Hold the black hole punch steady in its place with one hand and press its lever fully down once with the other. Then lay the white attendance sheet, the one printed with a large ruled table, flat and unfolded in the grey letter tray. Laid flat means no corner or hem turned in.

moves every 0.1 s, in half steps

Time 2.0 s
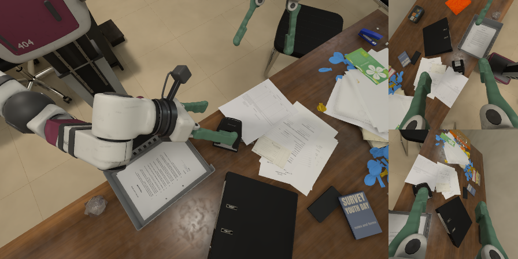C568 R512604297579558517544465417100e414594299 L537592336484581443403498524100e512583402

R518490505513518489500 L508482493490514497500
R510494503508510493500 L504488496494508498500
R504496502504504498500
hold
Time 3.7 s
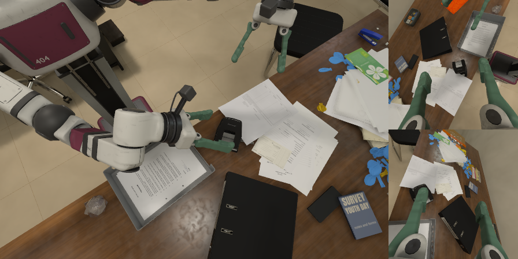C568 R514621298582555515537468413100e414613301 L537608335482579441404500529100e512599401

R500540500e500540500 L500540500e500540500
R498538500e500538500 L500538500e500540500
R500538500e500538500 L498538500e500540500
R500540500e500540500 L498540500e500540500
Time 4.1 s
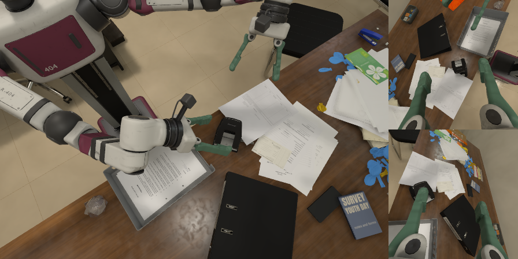C568 R514629298582555515537468413100e415622301 L537617335482579441404500529100e512608401

R500540500e500540500 L500540500e500540500
R500536500e500538500 L500536500e500538498
R498538500e500540500 L500540500e500540498
R498540498e500540500 L498540500e500540500
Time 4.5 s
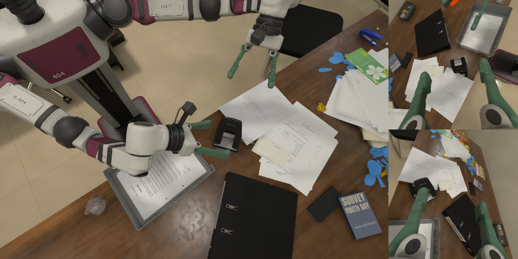C568 R514638298583555515537468413100e415631301 L537626336482579441404500529100e512617401

R500540500e500538500 L498538500e500540500
R500540500e500540500 L500540500e500540500
R500540500e500540500 L500540500e500540500
R500540500e500540500 L500540500e500540500
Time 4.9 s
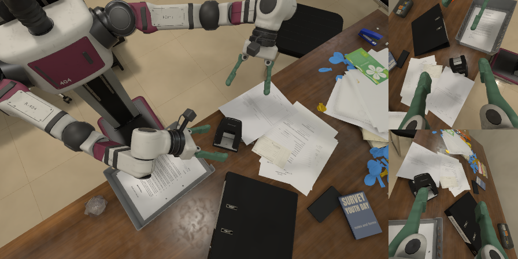C568 R514647298582555515537468413100e414640301 L537635335482579441404500529100e512626401

R498538500e500540500 L500538500e500538498
R498536500e500538500 L500536500e500538498
R500540500e500540500 L498540500e500540500
R500540500e500540500 L498540500e500540500
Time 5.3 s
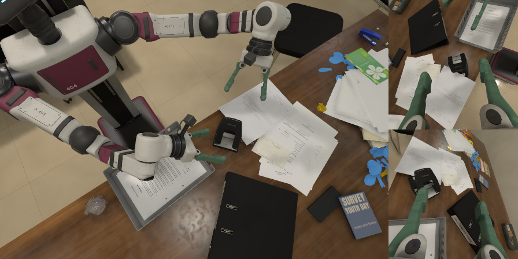C568 R514656298583555515537468413100e414649301 L537644335482579441404500529100e512635401

R500540500e500540500 L500540500e500540500
R500536500e500538500 L500538500e500538498
R498538500e500540500 L500538500e500540500
R498540500e500540500 L498538500e500540500
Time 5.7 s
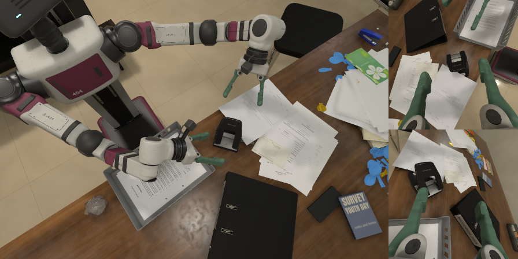C568 R514665298583554515537468413100e415657301 L537653335482579441404500529100e512644401

R500540500e500540500 L498538500e500540500
R500540500e500540500 L500540500e500540500
R500540500e500540500 L500542500e500540500
R500540500e500540500 L500540500e500540500
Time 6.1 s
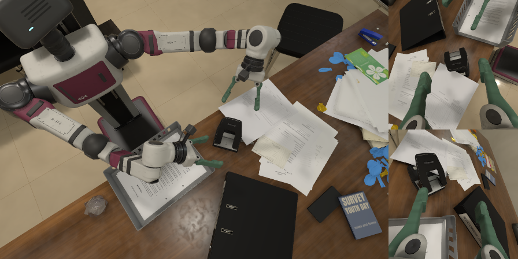C568 R514674298583555515537468413100e414666301 L537662335482579441404500529100e512653401

R500540500e500540500 L500538500e500540500
R498540500e500540500 L500540500e500540500
R498538500e500538500 L498538500e500538500
R500534500e500536500 L498536500e500536500
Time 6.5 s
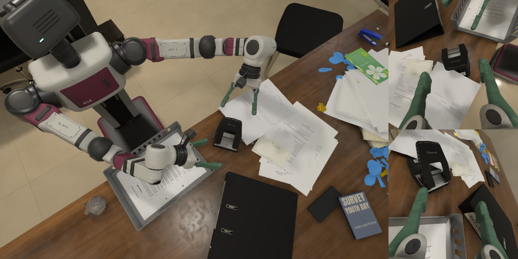C568 R514683298582555515537468413100e414675301 L537670335482579441404500529100e512662401

R500530500e502532498 L500530500e500534498
R500524500e502528498 L500522500e502530494
R500516500e502520498 L500516500e502520496
R498508500 L500510500
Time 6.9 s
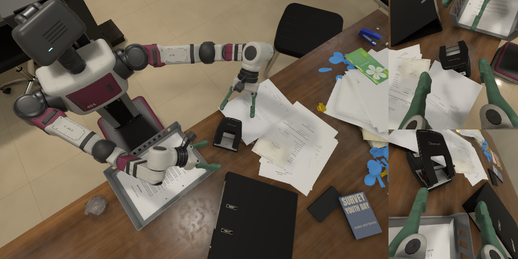C568 R515688298583554515537468413100e415681301 L537676335482579441404500529100e512668400

hold
hold
hold
hold
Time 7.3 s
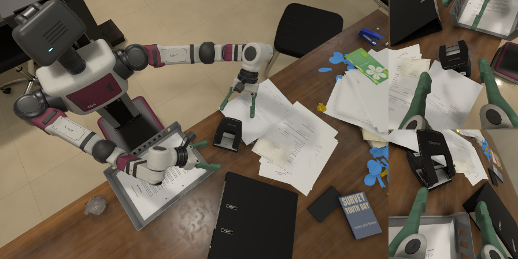C568 R514688298583555515537468413100e415682301 L537676335482579441404500529100e512668400

R504508500498498500500 L495516492
R508514501 L491534485
R512516501496496498500 L491544479
R512516501496496498500 L490544475
